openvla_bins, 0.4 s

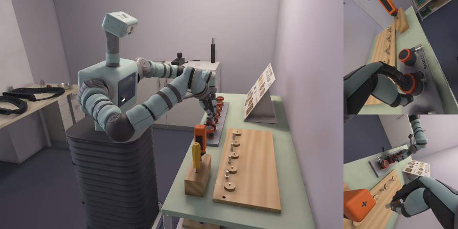R 155 1 986, 40 88 24, 29 -37 88, 3, tips 13 29 104, 21 45 105, 6 44 105. L 215 0 1387, 1 85 53, -23 -52 83, 30, tips 13 -18 105, 20 -61 106, 5 -61 105. Base. Camera 661, -5 -92 -40

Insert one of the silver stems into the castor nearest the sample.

118 92 208 92 117 74 0 128 128 128 128 128 128 128 128 128 128 128 128 128 128 128 95 128 128 128 128 128 128 128 128 128 128 128 128
